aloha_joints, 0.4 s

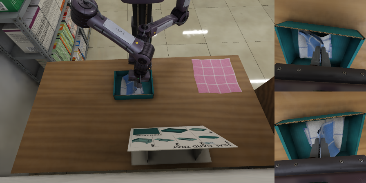R joints 80 4 -116 75 -71 -4 -19, 445 -37 101, -3 -16 -99, 3 -99 16, 3. L joints -5 3 -51 104 40 -83 13, 348 -41 101, 18 -15 -97, -3 99 -16, 3. Torso joints 878. Base. Camera 902 -12 871, -47 -2 -88, -1 100 -2
[-0.086, 0.060, -0.898, 1.814, 0.704, -1.454, 0.234, 0.02, 1.403, 0.067, -2.033, 1.301, -1.238, -0.061, -0.330, 0.03, 0.878, 0.000, 0.000, 0.000]

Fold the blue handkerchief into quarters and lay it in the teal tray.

[-0.249, -0.008, -0.705, 1.807, 0.582, -1.319, 0.130, 0.00, 1.330, -0.068, -2.072, 1.123, -1.231, -0.063, -0.345, 0.02, 0.878, 0.000, 0.000, 0.000]
